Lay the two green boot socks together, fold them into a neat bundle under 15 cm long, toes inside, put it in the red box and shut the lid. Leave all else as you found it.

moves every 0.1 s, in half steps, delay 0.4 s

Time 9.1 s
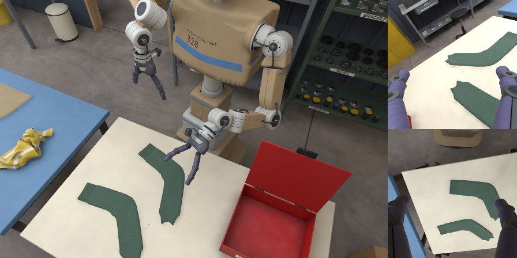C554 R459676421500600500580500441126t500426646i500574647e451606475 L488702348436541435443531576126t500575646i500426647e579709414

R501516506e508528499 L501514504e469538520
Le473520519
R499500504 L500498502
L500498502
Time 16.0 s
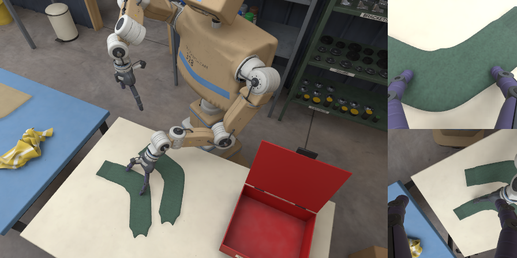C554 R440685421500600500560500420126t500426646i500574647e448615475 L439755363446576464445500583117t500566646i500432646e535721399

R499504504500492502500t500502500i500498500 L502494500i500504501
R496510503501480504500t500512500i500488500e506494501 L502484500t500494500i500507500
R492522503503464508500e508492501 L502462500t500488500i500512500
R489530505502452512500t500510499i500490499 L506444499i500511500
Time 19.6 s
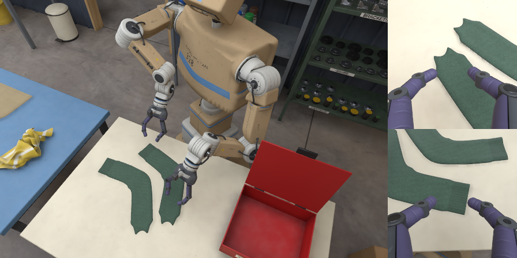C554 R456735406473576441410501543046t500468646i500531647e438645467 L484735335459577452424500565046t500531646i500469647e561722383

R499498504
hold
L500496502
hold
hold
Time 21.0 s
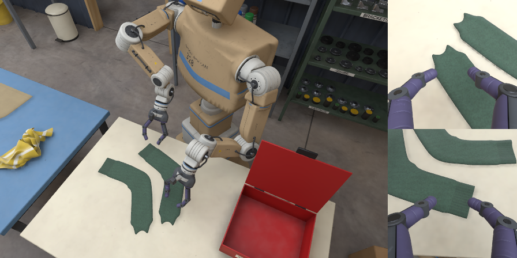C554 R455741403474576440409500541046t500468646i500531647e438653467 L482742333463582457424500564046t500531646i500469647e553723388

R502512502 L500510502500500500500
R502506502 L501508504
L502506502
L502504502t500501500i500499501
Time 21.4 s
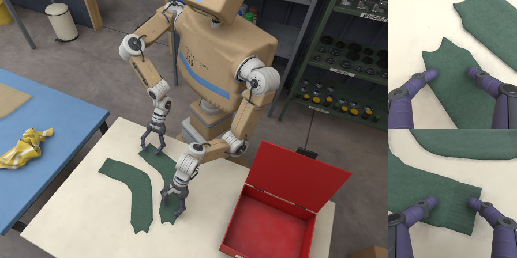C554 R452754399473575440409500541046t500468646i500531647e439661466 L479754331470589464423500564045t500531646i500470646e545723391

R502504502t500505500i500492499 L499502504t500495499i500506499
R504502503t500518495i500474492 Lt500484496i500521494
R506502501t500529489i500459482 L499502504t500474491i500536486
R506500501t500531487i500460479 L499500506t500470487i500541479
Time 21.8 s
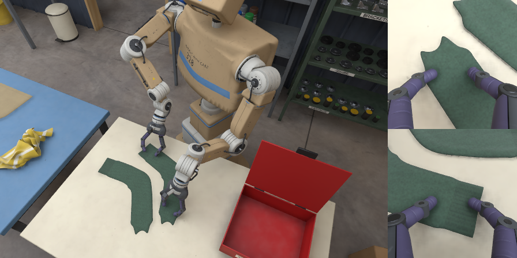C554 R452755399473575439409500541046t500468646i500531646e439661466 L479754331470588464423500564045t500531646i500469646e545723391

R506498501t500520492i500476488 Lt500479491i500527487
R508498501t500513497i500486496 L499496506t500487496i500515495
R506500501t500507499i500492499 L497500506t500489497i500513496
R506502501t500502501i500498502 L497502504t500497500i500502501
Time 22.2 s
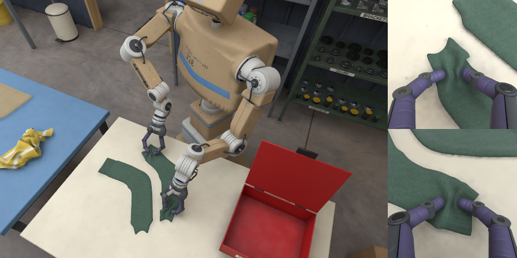C554 R453755398473575440409500540002t500487640i500506638e440662466 L478755331470589464423500564003t500512641i500493638e545723391

R506504501t500499502i500503503 Lt500509505i500486507
R506502501t500498502 L497502504t500511505i500484507
R506502501t500501501i500496500 L497504504t500503502i500498502
R506502499t500502500i500494498 L499506504t500493498i500513496
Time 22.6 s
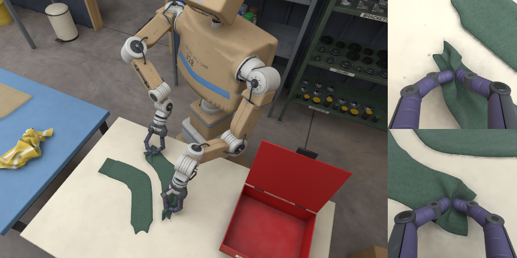C554 R454755398473575440409500541002t500489642i500507641e441662465 L478755331470588464423500564002t500511642i500493641e545723391

R506502499t500509497i500484493 L499504504t500484493i500525488
R508502499t500517492i500473485 L499502504t500476487i500534479
R508502499t500522488i500466478 L499502504t500475486i500534476
R508502499t500523486i500464476
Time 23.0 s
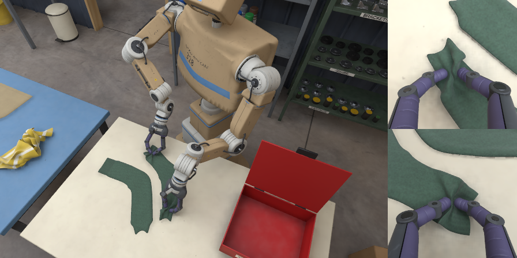C554 R455755398473575439409500541002t500491643i500510644e441662465 L477754332470588464423500564012t500515645i500486645e544722391

R508502501t500523486 L499500504
R508502501 L499502506
hold
L499502504
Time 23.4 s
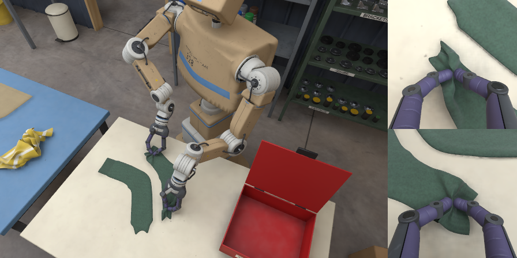C554 R456755397473575440409500541000t500492643i500509644e442663464 L477755332470588464423500564000t500509643i500493643e544722391

hold
hold
R502492502 L501494504500500502500
R500482502e489498507 L501482504501500506500
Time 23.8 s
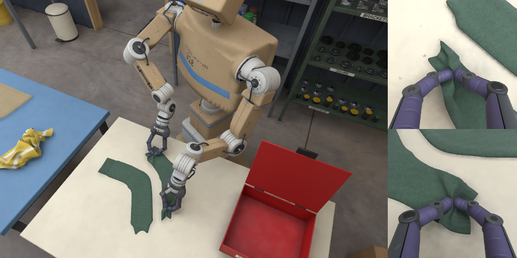C554 R457755396473575440409500541000t500492643i500509644e443663464 L476755332470588464423500564000t500509643i500493643e544722391

R496464501i500464475e478494513 L499464504502500512500
R494448503t500519490i500470482e474488517 L499448504502500516500t500481490i500528483
R492436503t500513493i500477488e472480516 L499436504501500520500t500486494i500521489
R488430502500498500500t500510496i500482492e476468517 L497432504501498522500t500491497i500514494
R476434499500494500500t500514493i500478488 L491434507501494520500t500489495i500517492
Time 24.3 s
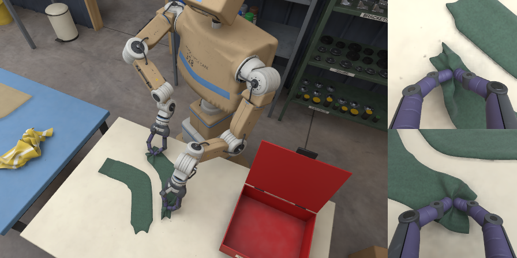C554 R456751396473575440409500540000t500492643i500508644e440662465 L476751333465587465423495564000t500509643i500493643e544723393

R460436497500488500500t500517491i500474485 L485436508504490517500t500490495i500517492
R442444496500480500500t500517491 L476442511507486511500t500490496i500516493
R426448494500474500500t500512495i500481491 L470446514509482507500
R424454496498472500500t500515493i500477488 L470452514509480505500t500488495i500518491
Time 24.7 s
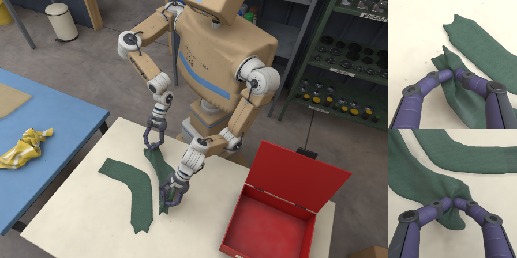C554 R453737396475575439408500538001t500491644i500508644e435655469 L475737333453581465424482562001t500510644i500492644e542723395

R430460497498474500500t500518491i500473485 L474458515507482505500t500484492i500523487
R448470497498482500500t500516492i500477487 L482470512506486503500t500481490i500527484
R470480498498488500500t500515493i500478488e489488519 L491482507504492503500t500482491i500526485
R486488500t500511495i500483492e497490508 L497488504t500488494i500518491
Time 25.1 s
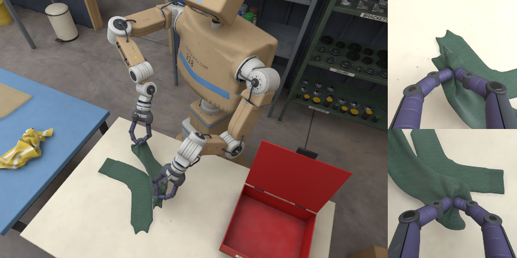C554 R439727394485575436402500522000t500491644i500508645e424647481 L469726335452580464418474551001t500510645i500493645e541719385

L499494504t500489495i500517492
hold
Ri500482491
Lt500488495
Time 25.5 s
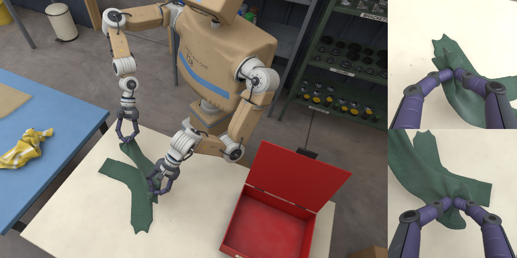C554 R431722393492575434401500512000t500491645i500508645e420643487 L466722337453580462415471544000t500510645i500493645e540716380

hold
R501496504
R503494504 Li500518491
hold
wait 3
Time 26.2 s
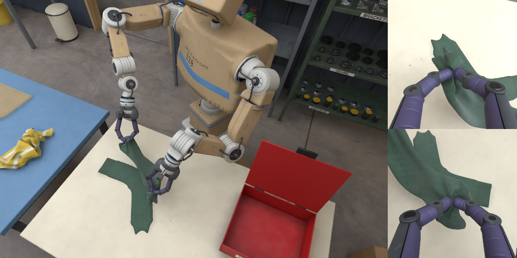C554 R431722394492575434401500512000t500491645i500508645e420643487 L466722337453580463415471544001t500510645i500492645e540716380

hold
R498506502500498500500 L498504502500500498500
R494516497 L494514499501500496500
R489532492500496500500 L491528495499500492500
R487546488 L487542490498498488500
R482552483498496500500 L480548485498498486500
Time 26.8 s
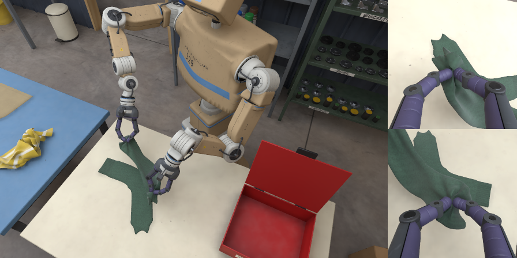C554 R431722393492575434401500512000t500491645i500508645e420644487 L466723337454580463415471544001t500510645i500492645e539716380

R476556481498496500500t500513494i500480490 L476552483500500486500t500486493i500520489
R470552480498496500500t500516492i500476487 L470550482498500486500t500483491i500525486
R467546477t500519489i500472483 L466544479498500486500t500480489i500528483
R465544475t500522487i500468479 L465540475498500486500t500478487i500532479
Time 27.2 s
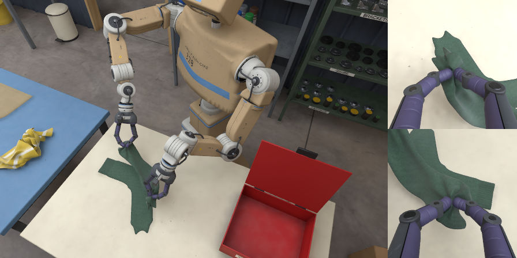C554 R428732390494575434400500509000t500491645i500508645e421651484 L462732334461584462412479543001t500510645i500492645e536715382

R465542477t500525485i500465476 L465540475498500486500t500475485i500535476
R470536480t500527483i500462472 L469536478498500488500t500473483i500538472
R474534482 L474532484497500490500
R483528490 L483524490497500492500
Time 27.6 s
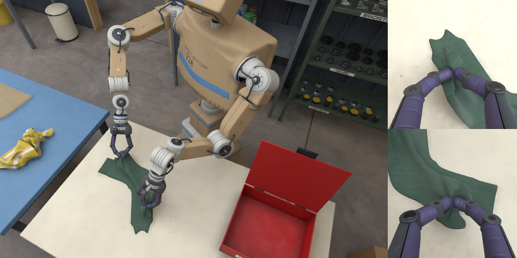C554 R420744384496575434400501507000t500491645i500507645e424662480 L455743328471588462411490544000t500509645i500493645e527710383

R491522495 L489520492499500494500
R494514497t500525485i500465476 L494514499
R498508502t500520489i500472483 L498506502t500475485i500536475
R499506504t500514493i500480489 L500504500498500500500t500480489i500529482
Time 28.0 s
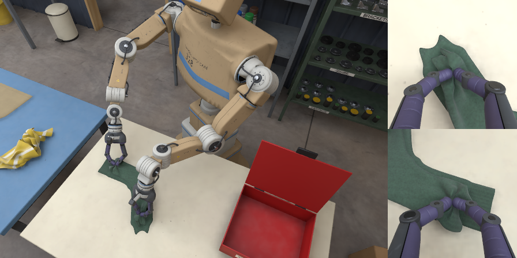C554 R415752380496575433400501507000t500491645i500507645e430671475 L449751324480590461410499544000t500509645i500493645e518703383

R501506504t500511495i500484492 L502504500t500483492i500525486
R499506504t500508497i500489495 Lt500488494i500519490
R497506504502500500500t500499500i500499499 L506502501t500498499i500504498
R495504505t500494501i500506501 L506502499t500505501i500494501
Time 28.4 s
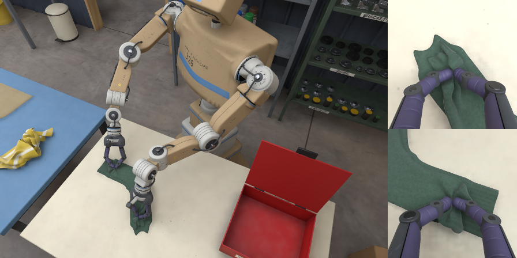C554 R414754379496574433400500507000t500491645i500507645e433674474 L448754323481590460410500544000t500509645i500492645e516700383

R495504505t500491502i500510502 L506504499t500509501i500490501
R495504505t500491501i500512502 Lt500510502i500488502
R497504506t500490501i500513502 L508502501t500512502i500487502
R499504506t500490501i500512501 L508502499t500512502i500486502
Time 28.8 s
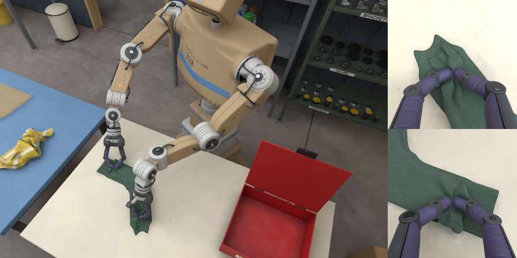C554 R413754379496574433400500507004t500489645i500509645e434675473 L448754323481590460410500544003t500511645i500491645e516700383

R499504506t500488501i500514501 L508502499t500514502i500485502
R499504506t500489502i500513502 Lt500513502i500486502
R499504506t500488501i500514501 L508504501t500513501i500486501
R499504506t500489502i500512502 Li500488501
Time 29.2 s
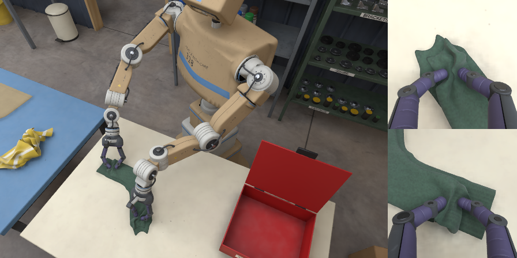C554 R411754379496574433400500507020t500481645i500518646e434675473 L449754323481590460410500544019t500518645i500483645e516701383

R501504506t500488501i500514501 L508504501t500511501i500487501
R499504506
R499504506t500489501i500514501 L508504501t500506501i500494501
R499504506 L508504501t500501500i500500501
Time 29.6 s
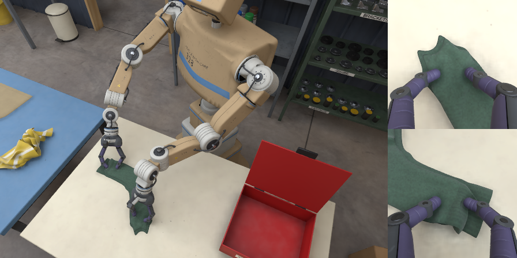C554 R410754379496574433400500507038t500472645i500526646e435676473 L449754322480589460410500544041t500529646i500472646e517701383

R499504506t500493500i500509501 L508504501t500497500i500505500
R499504506t500497500i500504501 L508504501i500502500
R499502506 L508502501t500502500i500497500
R501492506t500499501 L506492501t500505500i500493500
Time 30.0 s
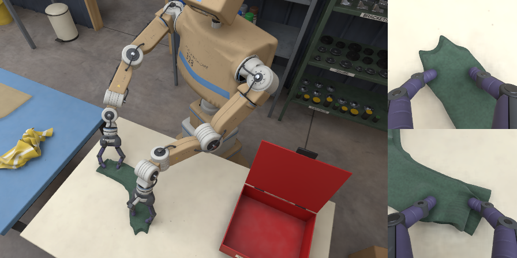C554 R409754379496574433400500507049t500466646i500532646e435677472 L450754322480589460410500544046t500532646i500470646e517702383

R501478506t500497501i500507501 L506478503t500506500i500492501
R501450506i500507501 L504450503t500506500i500491501
R503432506 L504434503t500503500i500496500
R505452507i500501500 L504452503i500499500e505488480
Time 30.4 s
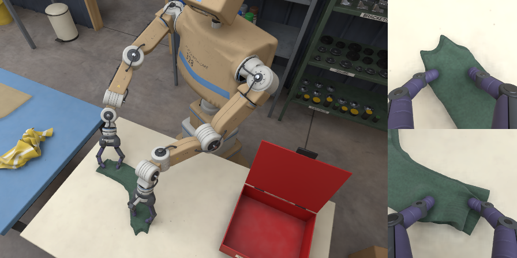C554 R408754379496574433400500507050t500465646i500531646e435676472 L451754322481590460410500544047t500533646i500470646e518702382

R503480504 Le511494479
Le511498481
L502498502e508498485
Le506494485
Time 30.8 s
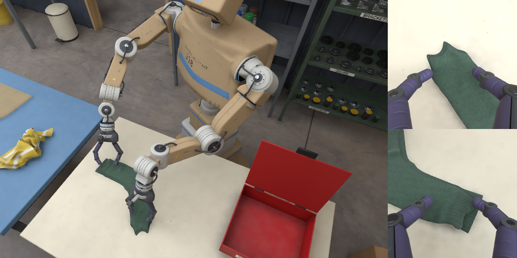C554 R408744380495574433400500507059t500462646i500538647e429667475 L451744322481590460410500544059t500538646i500463646e519701380

Le504490484
R501492510t500496500i500504500 L504488503
R495480520 L506474503
R485464536i500503500 L517466512497504504500
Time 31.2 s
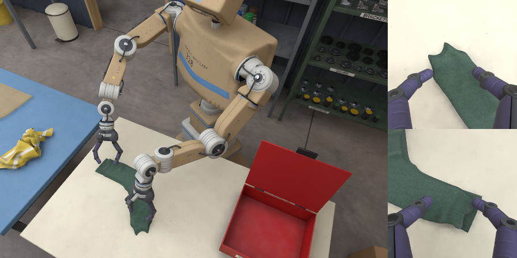C554 R408744380495575434400500507059t500462646i500537647e429666475 L451744322481590460410501543058t500538646i500463646e522702376

R477448553 L538466529493510509500
R471442565500508498500 L562474547488516515500
R468448570503520494500 L584490562483520520500
R470464573505536491500 L596502565481522524500
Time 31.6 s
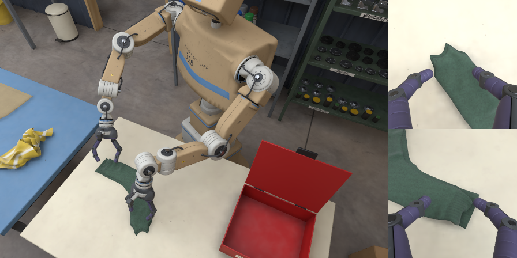C554 R406740383495575433400500507065t500459646i500540647e425662479 L452739323480589460410500545058t500538646i500463646e525703375

R468478574506550487500 L600506568481524524500
R469486568506554487500 L592506565481524522500
R472490561506550489500 L581504557483522520500
R477492553506544489500 L568500550485518518500e544520637
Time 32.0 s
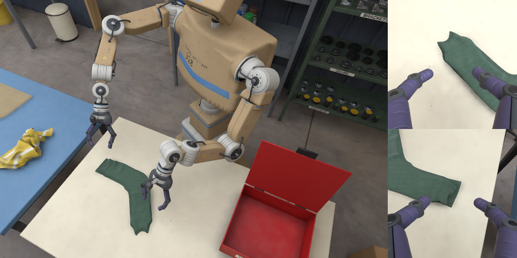C554 R399730398487576436403503523066t500459646i500541647e416651493 L469736335461579454418493557058t500538646i500463646e548721385

R473492553506546489500 L569502546483516518500e527504629
R475492553508546489500 L576508549484516516500e557492601
R474490557508548489500 L581510555485518518500e596478584
R471488563508554489500 L587506560483522522500e620456583
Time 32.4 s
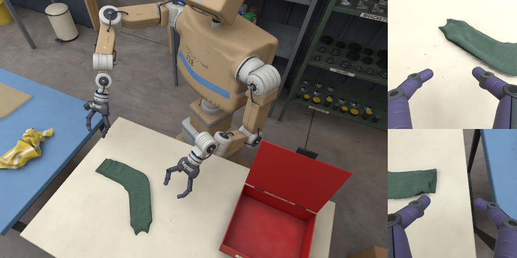C554 R392728411473580446418510557066t500459646i500541647e413647499 L485737347442566452430489571058t500538646i500463646e567729412

R469488566508558487500 L590504563481524524500e615436588
R466488570508562487500 L596506565480526526500e603422587
R464488572508562487500 L598506568478526525500e581420575
R464490572508562485500 L596504565478524525500e562428553
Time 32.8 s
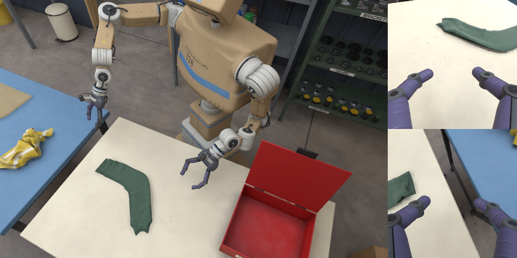C554 R386726424463585462446513583066t500459646i500541647e413645501 L502738359427551454442490581058t500538646i500463647e586724433

R462490572508562485500 L593504561480524526500e555440528
R464488570508562485500 L578504549483520522500
R464488572508562485500e512494473 L556502534488514517500
R464488572508560487500e517488464 L530500518
